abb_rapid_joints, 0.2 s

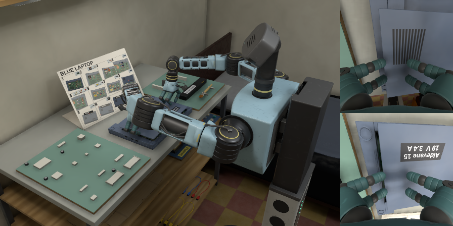R joints 87 37 -91 65 97 -82 -66, 589 -231 868, -1 15 -99, -4 99 15, 34, tips 19 -26 110, 19 25 109, -19 25 109, -19 -26 110. L joints 100 12 -116 61 117 -68 135, 575 43 866, 1 -16 -99, 4 -99 16, 34, tips 19 25 110, 19 -25 110, -19 -25 110, -19 25 110. Torso joints 635. Base. Camera -229 996 1740, 47 -71 -53, -83 -55 0
T_ROB_R: MoveAbsJ [86.7,37.3,-91.1,64.9,96.8,-82.1,-65.7], vmax, fine, tool0;
T_ROB_R: g_MoveTo 34.3;
T_ROB_R: Set_thumb [18.6,-25.5,109.8];
T_ROB_R: Set_index [18.6,25.0,109.2];
T_ROB_R: Set_middle [-18.6,25.0,109.2];
T_ROB_R: Set_ring [-18.6,-25.5,109.7];
T_ROB_L: MoveAbsJ [99.8,11.8,-115.7,61.5,116.9,-67.7,135.1], vmax, fine, tool0;
T_ROB_L: g_MoveTo 34.4;
T_ROB_L: Set_thumb [18.5,25.3,109.5];
T_ROB_L: Set_index [18.6,-25.3,109.5];
T_ROB_L: Set_middle [-18.6,-25.3,109.5];
T_ROB_L: Set_ring [-18.6,25.0,109.9];
Set_torso [635.4];
Set_base [0.0,0.0,0.0];

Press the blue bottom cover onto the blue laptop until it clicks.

T_ROB_R: MoveAbsJ [86.7,37.0,-91.1,65.2,96.9,-82.0,-65.3], vmax, fine, tool0;
T_ROB_R: g_MoveTo 19.3;
T_ROB_R: Set_thumb [18.6,-22.0,107.2];
T_ROB_R: Set_index [18.6,25.8,109.3];
T_ROB_R: Set_middle [-18.6,25.8,109.3];
T_ROB_R: Set_ring [-18.6,-21.5,106.7];
T_ROB_L: MoveAbsJ [99.7,11.2,-115.6,61.3,117.0,-67.7,135.2], vmax, fine, tool0;
T_ROB_L: g_MoveTo 19.6;
T_ROB_L: Set_thumb [18.5,25.8,109.5];
T_ROB_L: Set_index [18.6,-20.7,105.4];
T_ROB_L: Set_middle [-18.6,-22.3,107.5];
Set_base [0.0,0.1,0.0];
